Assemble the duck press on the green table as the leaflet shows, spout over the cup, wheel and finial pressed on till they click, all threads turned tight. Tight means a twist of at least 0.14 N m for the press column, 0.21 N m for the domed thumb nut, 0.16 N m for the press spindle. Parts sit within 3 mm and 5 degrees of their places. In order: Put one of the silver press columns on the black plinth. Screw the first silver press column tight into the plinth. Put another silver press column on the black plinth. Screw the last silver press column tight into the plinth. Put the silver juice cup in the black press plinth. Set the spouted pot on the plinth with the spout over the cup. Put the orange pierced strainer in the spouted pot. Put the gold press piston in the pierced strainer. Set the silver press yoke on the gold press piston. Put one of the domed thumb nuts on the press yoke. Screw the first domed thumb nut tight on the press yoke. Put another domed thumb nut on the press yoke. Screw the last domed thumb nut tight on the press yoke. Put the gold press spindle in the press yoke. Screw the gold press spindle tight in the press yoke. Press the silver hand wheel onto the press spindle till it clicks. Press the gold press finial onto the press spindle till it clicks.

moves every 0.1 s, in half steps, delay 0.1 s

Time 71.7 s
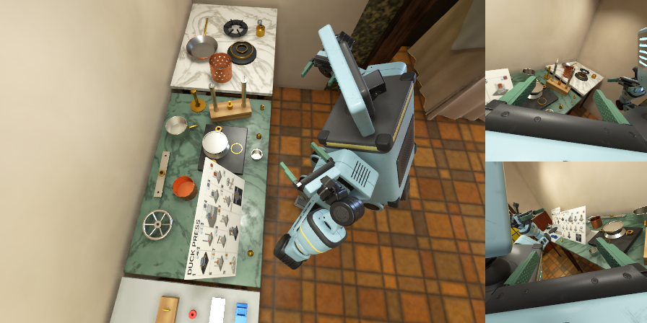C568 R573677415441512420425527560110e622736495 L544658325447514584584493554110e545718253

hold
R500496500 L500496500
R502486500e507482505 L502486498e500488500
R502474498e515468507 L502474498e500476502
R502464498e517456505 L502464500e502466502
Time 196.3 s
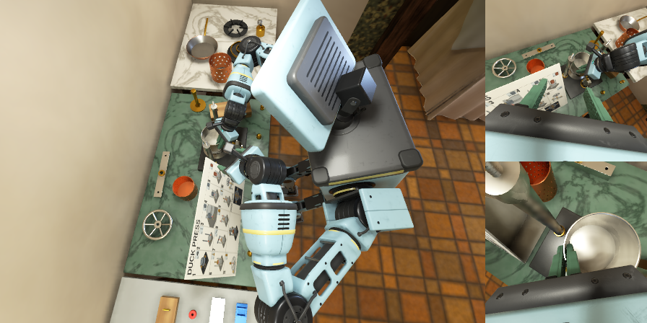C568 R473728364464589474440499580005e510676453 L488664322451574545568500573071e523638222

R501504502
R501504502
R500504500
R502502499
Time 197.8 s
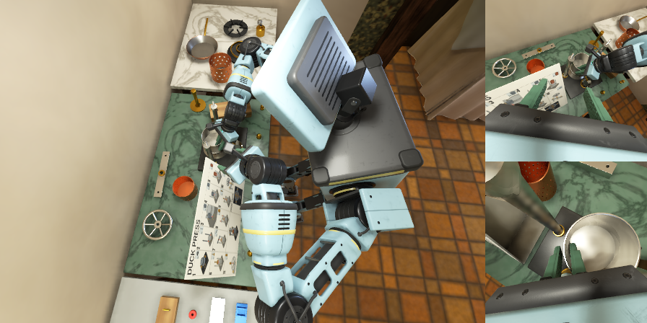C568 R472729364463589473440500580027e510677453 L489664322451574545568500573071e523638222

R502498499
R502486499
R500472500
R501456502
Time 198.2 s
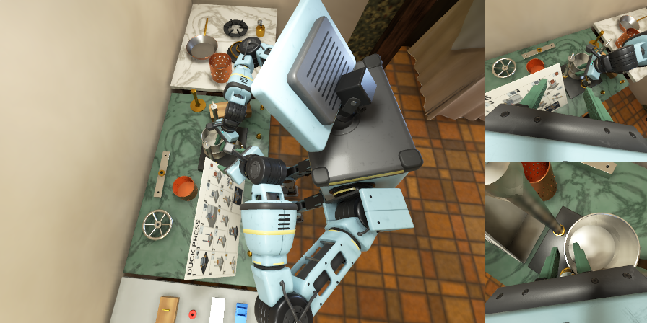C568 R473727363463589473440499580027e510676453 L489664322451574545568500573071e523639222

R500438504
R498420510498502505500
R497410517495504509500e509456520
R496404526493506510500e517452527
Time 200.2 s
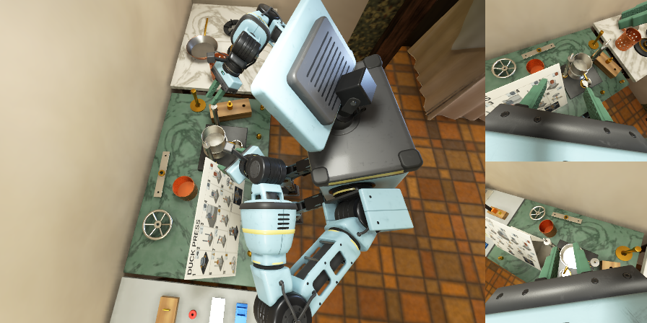C568 R471664380442574467451500587027e521651467 L488664322451574546569500573071e522639222

B498520462
B498525452
B498529444
B497532439
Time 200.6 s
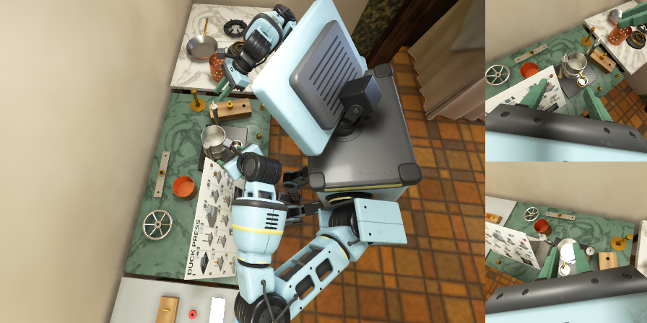C568 R480664387438574476464500593027e543651465 L489664327459574552579500562071e507639223

B497534435
B498534434
B498534434
B498532438
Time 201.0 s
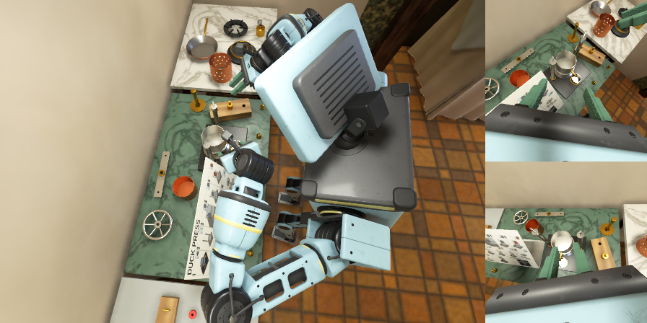C568 R491664392434574488481500598027e564651460 L490664332469574559588500547071e492639226

B498529444
B498524453
B498519463
B498513474
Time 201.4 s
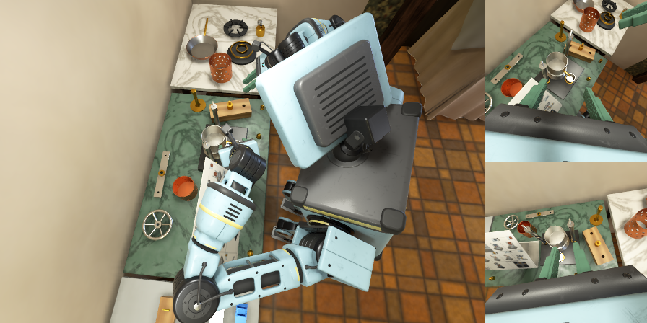C568 R503664396433574499499500600027e590651448 L491664337479574564595500531071e473639233

B499507486
hold
hold
hold
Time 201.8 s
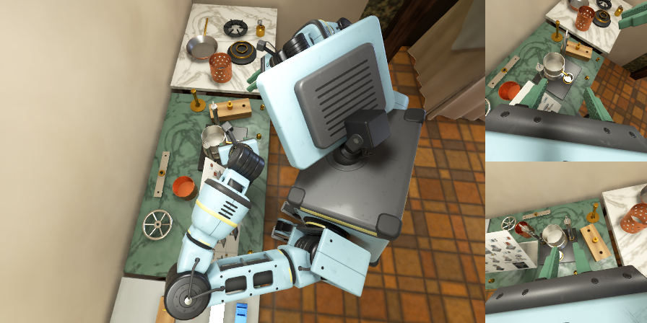C568 R505664397433574501501500600027e593651446 L492664338481574564596500529071e471639234

hold
hold
E502500
E519497
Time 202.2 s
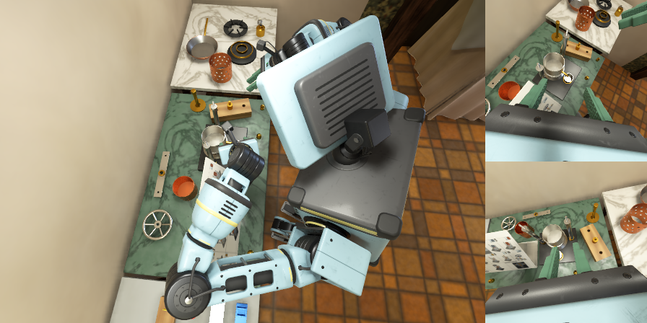C568 R505664397433575501501500600027e593651446 L492664338481574564596500529071e471639234

E547493
E576488
E590486
E582488
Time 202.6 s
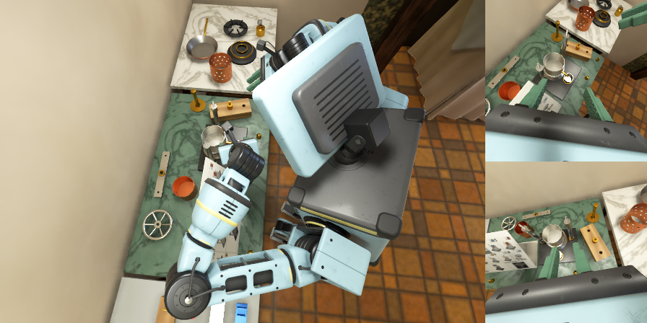C568 R505664397433574501501500600027e593651446 L492664338481574564596500529071e471639234

E554492
hold
hold
hold
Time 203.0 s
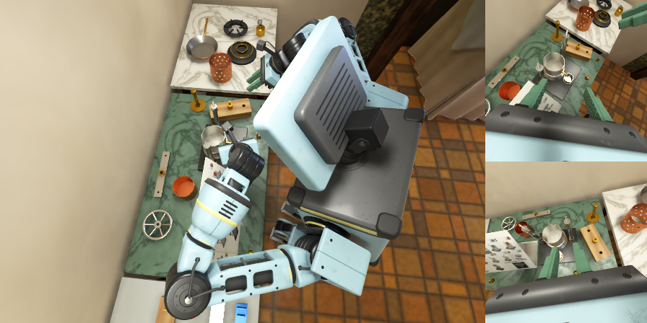C568 R505664397433575501501500600027e593651446 L492664338481574564596500529071e471639234

hold
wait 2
L483506494500506500503
L463512486500512500504
L454516482499512498500
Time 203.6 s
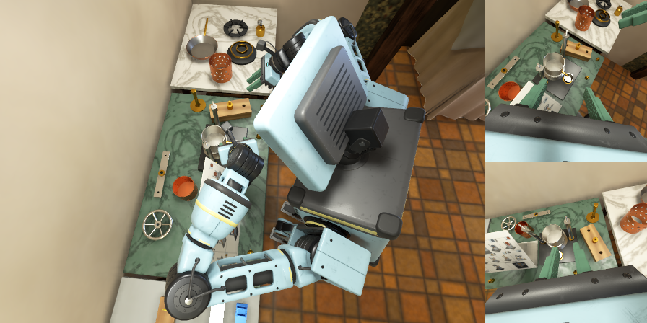C568 R505664397433574501501500600027e593651446 L489665337483575564597500526075e471642230

L454516482499512498503
L455516484498514501500
L455514484498514501500
L455516484499514498500
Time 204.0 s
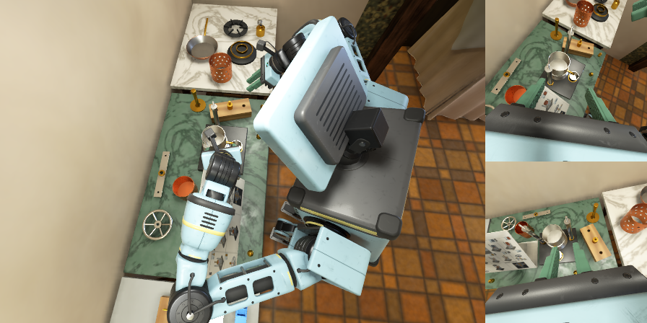C568 R505664397433574501501500600027e593651446 L479669333489575565599500516078e472647223

L452518483499514498507
L436522476498518501500
L422530470498524501505
L414540468497526499500
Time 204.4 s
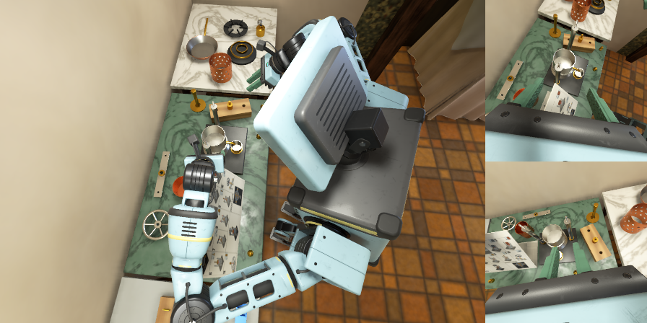C568 R505664397433574501501500600027e593651446 L466673328498576565600500503090e473653219

L416548469497526499505
L422556470498526501500e500526500
L429564471498524501505
L435574474498524501500
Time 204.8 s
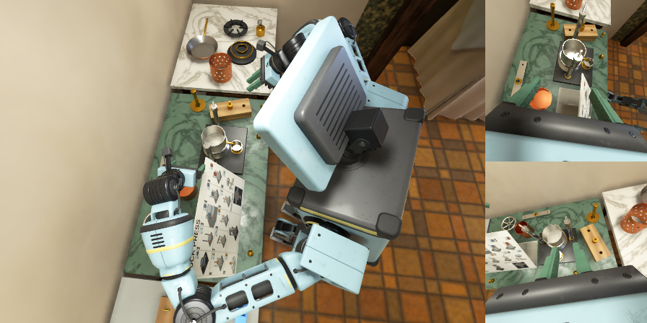C568 R505664397433575501501500600027e593651446 L450683322509577563599500486095e473658218

L441582476498526501505
L447586479498526501500
L453586481498524501504
L460582481499522503500
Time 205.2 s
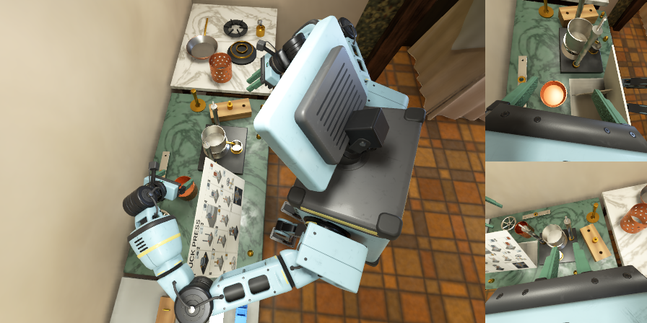C568 R505664397433575501501500600027e593651446 L437700316521578559594500467105e472666224

L463572484497520504500
L473552488498514501500
L482532492498508501500
hold
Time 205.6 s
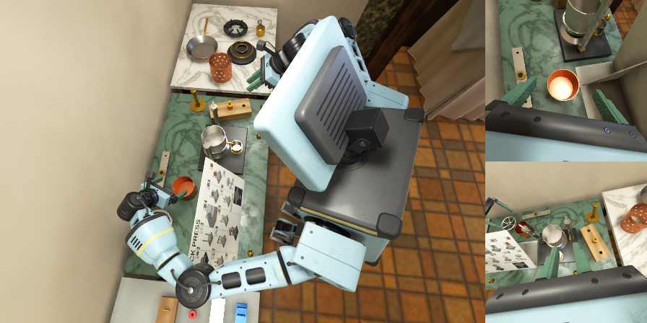C568 R505664397433575501501500600027e593651446 L428716313530578555588500453109e470673233

L499504498
hold
L500500500500500500500
hold
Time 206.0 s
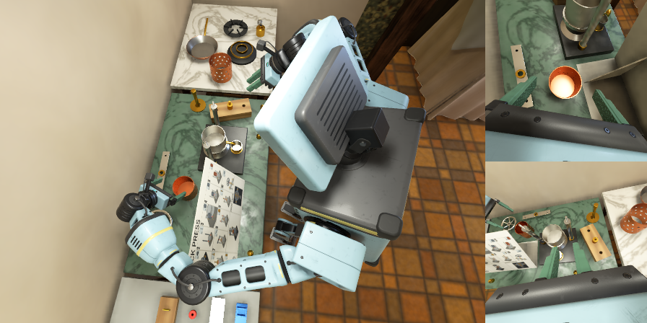C568 R505664397433574501501500600027e593651446 L428717312529579554588500452109e470673233

Le496480497
Le495466496
Le495466498
Le496468500
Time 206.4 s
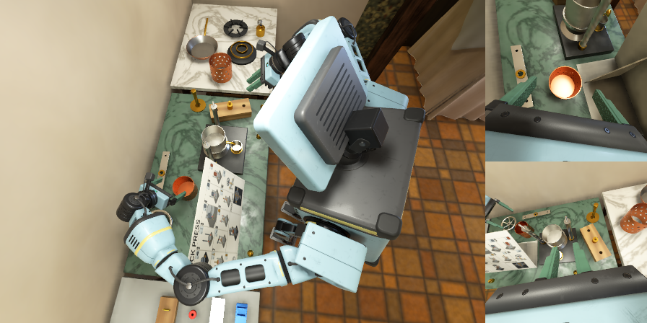C568 R505664397433574501501500600027e593651446 L428717313529579554588500452109e469667233

Le497468502
Le497468504
L500500500e497468506
Le497468506
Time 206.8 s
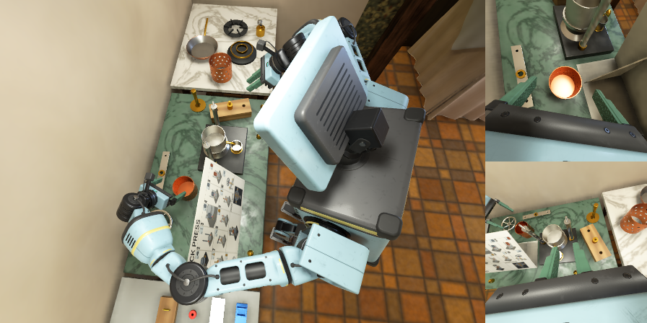C568 R505664397433574501501500600027e593651446 L428717312529579554588500452109e469662233

Le498468508
L502500499e497468511
Le499470510
L499502498e498474513
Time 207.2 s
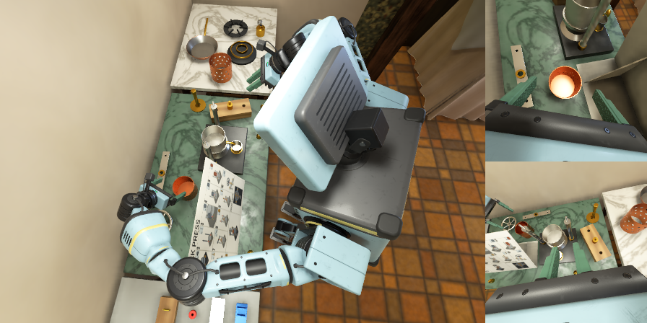C568 R505664397433575501501500600027e593651446 L428717312529579554588500452109e468654235

L499500498e499470514
Le499474514
hold
hold
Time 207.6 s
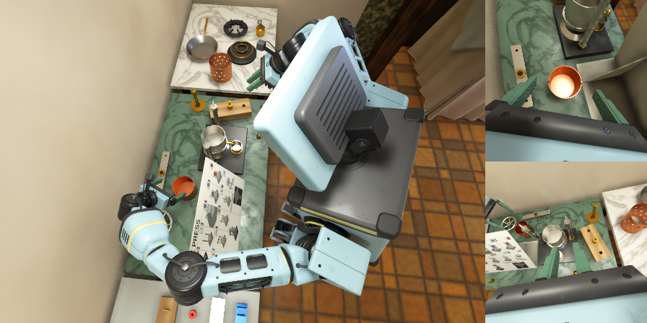C568 R505664397433574501501500600027e593651446 L428717312529579554588501452109e468649237

hold
hold
L503512505
L509528511e497524502
L515550519e494532510
